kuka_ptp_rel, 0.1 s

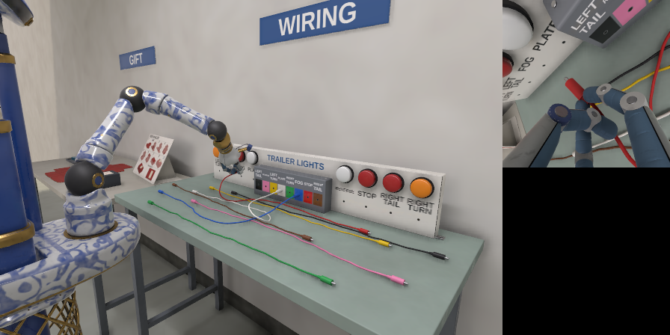R joints -21 40 -64 103 86 59 86, 623 -149 118, 62 17 -77, -74 -18 -64, 12, tips 0 26 111, 9 0 142, -8 0 142. Torso joints 501. Base. Camera -343 -999 426, 76 61 -22, 62 -78 -1

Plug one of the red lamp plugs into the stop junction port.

PTP_REL {A1 0.77, A2 0.59, A3 -0.81, A4 0.16, A5 0.55, A6 -1.22, A7 1.88}
GRIP(12.8)
